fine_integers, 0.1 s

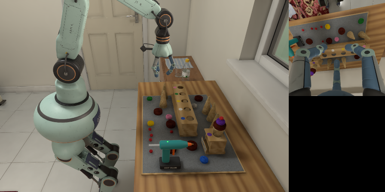R 405 19 1051, -2 0 -100, 65 76 -2, 53, tips 0 -37 147, 29 17 147, -29 17 147. Base. Camera 305 -843 1487, 1 83 -56, 100 -3 -3
40508,1884,105077,-10782,-29287,171,5346,0,-3696,14683,2921,1663,14692,-2923,1661,14693,0,0,0

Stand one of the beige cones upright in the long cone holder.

41297,4967,103077,-13043,-28344,145,4523,0,-3296,14683,2821,1663,14692,-2823,1661,14693,12,-6,-1
